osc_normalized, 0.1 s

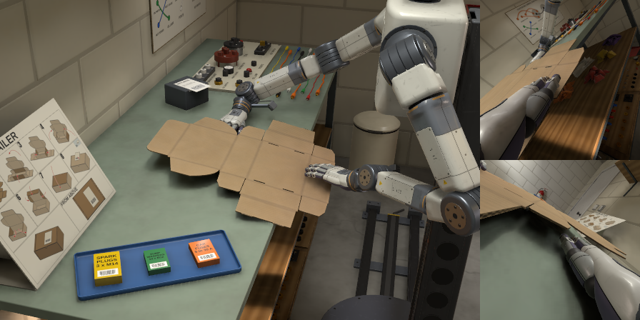R 582 -183 791, 5 47 -88, 11 88 47, 29, tips 55 104 74, 27 143 97, 5 153 102, -18 145 97, -40 123 85. L 219 14 786, 27 -23 -94, -69 63 -35, 30, tips 55 -104 74, 27 -144 96, 5 -154 101, -17 -145 97, -40 -123 85. Base. Camera 100 1541 1704, 22 -85 -47, -97 -26 1

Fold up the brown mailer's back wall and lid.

[-0.004, 0.094, -0.003, 0.001, 0.000, 0.042, 0.39, 0.000, 0.000, 0.000, 0.000, 0.000, 0.000, 0.000, 0.000, 0.000, 0.000, 0.000, 0.000, 0.000, 0.000, 0.000, 0.000, 0.000, 0.000, 0.000, 0.000, 0.000, 0.40, 0.000, 0.000, 0.000, 0.000, 0.000, 0.000, -0.006, 0.004, 0.006, 0.000, 0.000, 0.000, 0.000, 0.000, 0.000, 0.000, 0.000, 0.000]
